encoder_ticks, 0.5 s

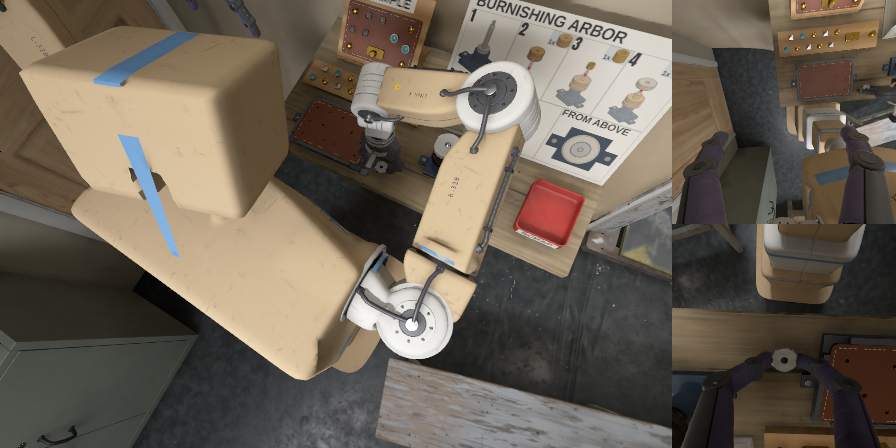R joints 107 -2 -111 104 -66 10 102, 317 -52 31, 0 0 -100, -6 100 0, 25, tips 0 -21 146, 0 21 146. L joints 168 22 -132 100 -84 65 -126, 309 270 358, 0 0 -100, 0 -100 0, 126, tips 0 75 146, 0 -74 147. Torso joints 480. Base. Camera -3 -257 848, 16 26 -95, 53 -84 -14
3268,2022,788,3226,1301,2166,3207,25,0,-21,146,0,21,146,3955,2299,545,3183,1095,2785,609,126,0,75,146,0,-74,147,480,0,0,2048

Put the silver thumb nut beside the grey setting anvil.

3249,2020,776,3219,1308,2146,3202,12,0,-22,146,0,22,146,3954,2299,545,3183,1095,2785,610,126,0,75,146,0,-74,147,480,0,0,2048
